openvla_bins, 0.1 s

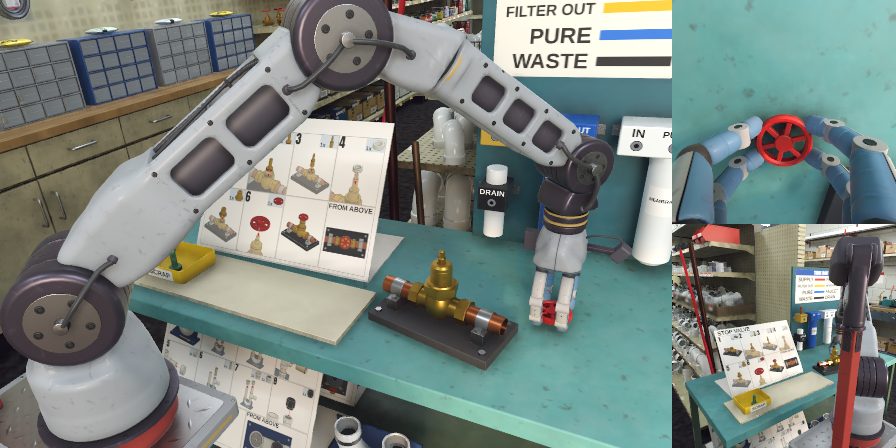R 346 137 809, 8 90 43, -51 41 -75, 39, tips 19 -28 146, 18 27 146, -18 28 146, -18 -28 146. Camera 514, -7 -90 -43

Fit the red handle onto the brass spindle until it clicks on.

128 128 128 128 128 128 44 128 130 126 128 125 125 128 125 125 128 131 124
